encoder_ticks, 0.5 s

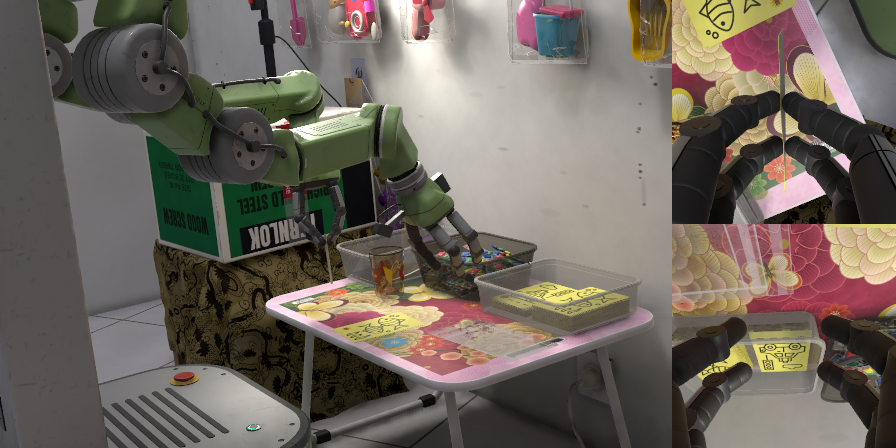R joints -17 -28 66 53 12 -77 -47, 537 -94 405, 46 -1 -89, 4 100 0, 50, tips 19 -33 146, 18 33 147, -18 33 146, -18 -33 147. L joints 3 -30 87 32 52 -114 5, 443 154 423, -7 -26 -96, -87 48 -7, 0, tips 18 6 148, 18 -9 149, -18 -6 148, -18 9 149. Torso joints 333. Camera -392 -1365 822, 48 85 -21, 85 -51 -10
1850,1729,2794,2657,2186,1172,1516,50,19,-33,146,18,33,147,-18,33,146,-18,-33,147,2085,1705,3034,2409,2642,754,2104,0,18,6,148,18,-9,149,-18,-6,148,-18,9,149,333

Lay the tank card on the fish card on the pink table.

1972,1836,2768,2598,2254,1175,1356,50,19,-32,146,18,33,147,-18,32,146,-18,-32,147,2072,1714,2989,2426,2758,767,1896,0,18,-4,144,18,5,143,-18,6,143,-18,-4,143,333
